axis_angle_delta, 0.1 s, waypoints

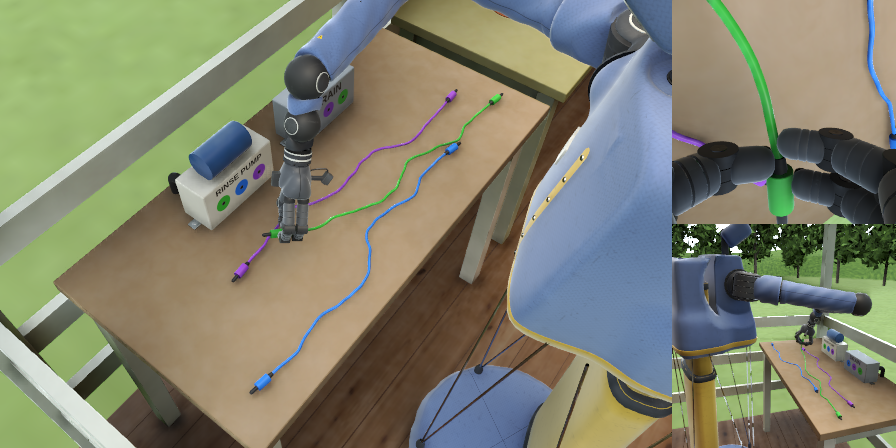R 654 46 101, -3 48 -88, -57 71 41, 5, tips 0 -17 159, 15 5 160, -15 16 161. Base. Camera 240 773 1274, 22 -55 -81, -93 -37 0

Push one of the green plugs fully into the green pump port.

position: 1.0 -0.2 0.3; rotation: 0.44 0.25 -0.86 5.4; gripper: 0.0; thumb: 0.0 0.8 -0.4; index: 0.0 -0.5 -0.3; middle: 0.0 -0.9 -0.4
base: 0.0 0.1 0.0
